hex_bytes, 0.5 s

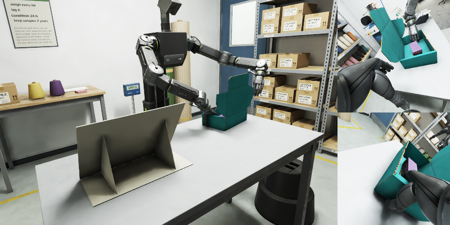R 222 466 1251, -4 100 -3, 78 5 63, 25, tips 12 19 104, 18 57 104, 4 57 104, -10 59 102, -23 61 92. L 561 327 1440, -18 98 3, 33 3 94, 81, tips 13 10 103, 18 -87 105, 3 -90 105, -11 -90 102, -23 -86 87. Base. Camera 1281, -2 29 96, 100 5 0

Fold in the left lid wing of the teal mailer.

7F680180B800800800A6C80080080080281B80E80180F8018008008008008008009E16909088C37D56F7000800800800800800800800800800800800800800800800800800800
